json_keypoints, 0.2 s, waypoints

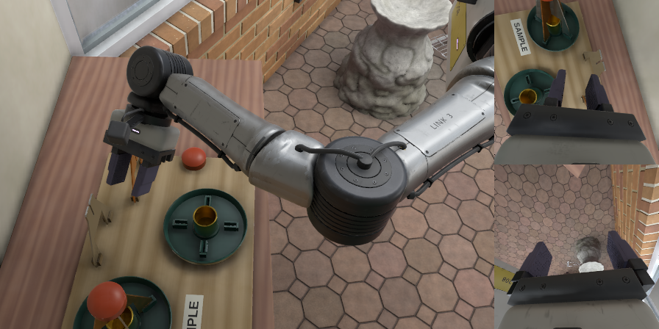R 444 -46 1037, 2 3 -100, 90 -44 1, 94. L 571 539 933, 10 68 -73, 99 -15 0, 36. Base. Camera 309 840 1496, 14 -56 -81, -96 -29 4
{"right": {"points": [441.6, -49.6, 1156.7, 393.0, -21.2, 1036.3, 495.3, -71.5, 1037.1]}, "left": {"points": [558.8, 457.5, 1020.3, 598.6, 534.8, 933.0, 543.3, 543.3, 933.3]}, "base": [0.0, 0.0, 0.000]}

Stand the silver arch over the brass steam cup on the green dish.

{"right": {"points": [441.7, -49.8, 1156.6, 393.1, -21.3, 1036.3, 495.4, -71.6, 1037.1]}, "left": {"points": [595.4, 459.6, 1026.2, 622.9, 543.3, 940.0, 567.0, 543.0, 940.1]}, "base": [-0.1, 0.0, 0.000]}
